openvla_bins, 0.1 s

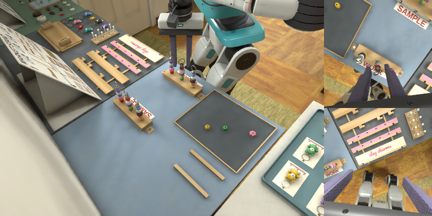R -68 -448 776, 8 64 77, -18 -75 64, 128. L 68 -158 728, 9 64 76, -98 -7 17, 34. Base. Camera 565, -8 -64 -77

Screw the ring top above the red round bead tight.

128 128 128 128 128 128 255 128 128 128 127 123 122 34 128 128 128
